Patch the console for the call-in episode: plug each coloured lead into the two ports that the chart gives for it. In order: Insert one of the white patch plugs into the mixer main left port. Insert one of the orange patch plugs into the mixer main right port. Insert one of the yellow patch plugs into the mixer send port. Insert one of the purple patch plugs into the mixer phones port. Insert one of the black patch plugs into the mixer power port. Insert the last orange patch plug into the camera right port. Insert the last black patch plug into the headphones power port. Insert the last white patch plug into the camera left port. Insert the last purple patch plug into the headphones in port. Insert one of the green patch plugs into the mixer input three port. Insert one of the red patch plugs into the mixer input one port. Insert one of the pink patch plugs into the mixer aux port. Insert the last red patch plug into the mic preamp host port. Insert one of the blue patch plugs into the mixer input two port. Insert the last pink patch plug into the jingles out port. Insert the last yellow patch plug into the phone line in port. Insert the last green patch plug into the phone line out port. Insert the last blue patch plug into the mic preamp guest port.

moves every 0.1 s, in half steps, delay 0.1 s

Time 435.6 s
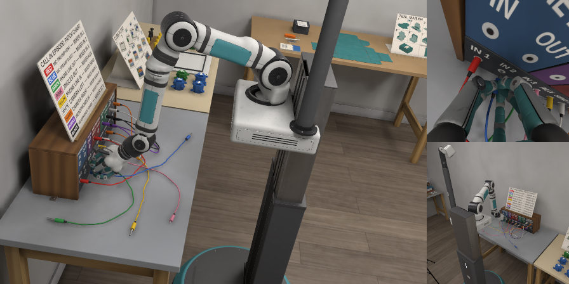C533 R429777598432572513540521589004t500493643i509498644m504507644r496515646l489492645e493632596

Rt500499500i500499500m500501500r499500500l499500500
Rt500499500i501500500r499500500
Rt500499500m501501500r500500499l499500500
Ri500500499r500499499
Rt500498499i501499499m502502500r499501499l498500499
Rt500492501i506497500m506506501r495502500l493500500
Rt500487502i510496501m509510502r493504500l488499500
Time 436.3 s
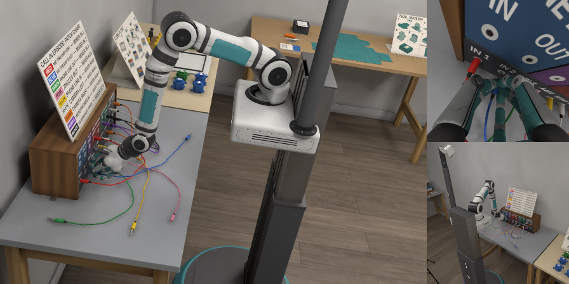C533 R428777598432572513540522589011t500489644i513497645m505509644r494518647l485491645e493632596

Rt500486502i512496501m509512502r492506500l486499501
Rt500490502m507509502r493504500l491499501
Rt500494501i506498501r495502500l497500501
Rr497500500
Rl502501500
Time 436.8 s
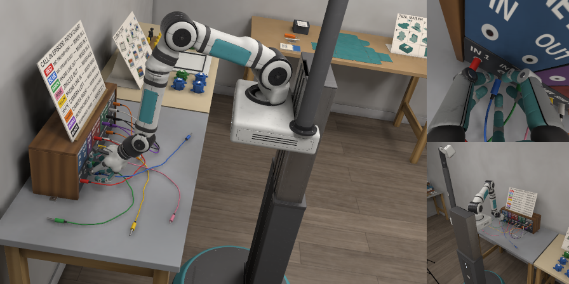C533 R429777598432572513540522589038t500473647i525492646m516521647r484523647l473491647e493632596

hold
R501496502
R499494503
R499492503
R501492502501498502500
R505492502501496502500
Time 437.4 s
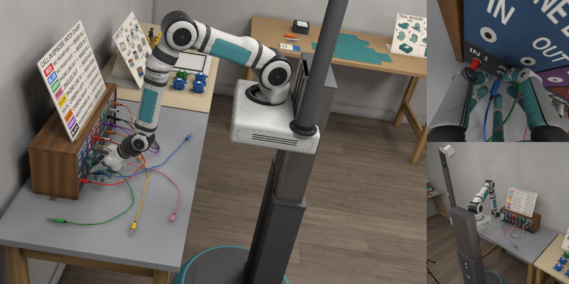C533 R428776598431571513539522590038t500473647i526492647m516522647r484523647l474491646e493631596

R507490502501494502500
R509490501500492504500
R510492503500492506500
R510498503500492504500
R509500501500492504500
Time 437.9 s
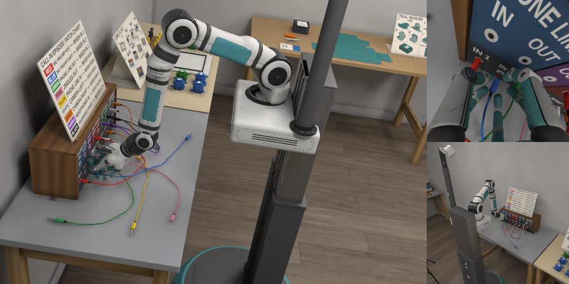C533 R429774598428569509533522592038t500473647i526492647m516522647r484523647l474491646e493630597

R507502502
R503502503501496502500
hold
hold
R503498501
